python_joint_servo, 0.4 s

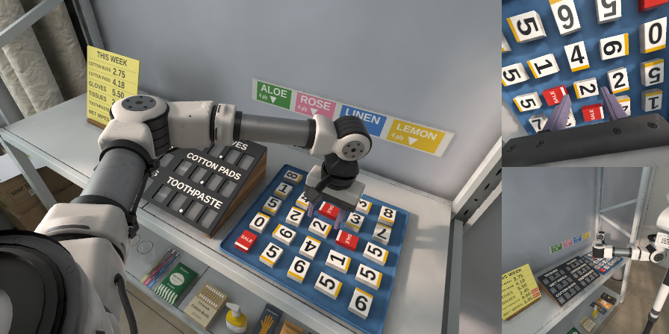R joints -40 89 94 103 92 87 119, 729 -102 55, 0 1 -100, 5 100 0, 54. Torso joints 576. Base. Camera 277 -149 567, 66 36 -66, 50 -87 2
arm.servo_j([-0.695, 1.556, 1.642, 1.805, 1.601, 1.511, 2.080])
arm.gripper.move(0.054)
torso.move(0.576)
base.move(0.000, 0.000, 0.000)

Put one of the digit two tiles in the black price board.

arm.servo_j([-0.694, 1.544, 1.660, 1.798, 1.619, 1.495, 2.092])
